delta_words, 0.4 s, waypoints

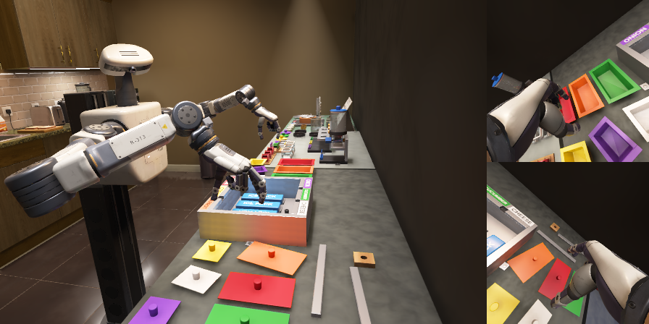R -33 289 711, 0 100 0, 98 0 -19, 96, tips 15 -13 123, 24 106 124, 6 106 125, -10 40 66, -21 39 59. L 103 290 1418, 0 100 -1, -98 1 19, 38, tips 15 -11 125, 15 -83 126, 6 -44 74, -10 -40 66, -22 -39 60. Base. Camera 1282, -2 27 96, 100 6 0

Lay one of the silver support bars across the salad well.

R right 0 tipaway 0t500500500i500500500m500500500r500500500l500500500 L right 0 tipaway 0 close 1t500500500i500500500m500500500r500500500l501500499 B496436587
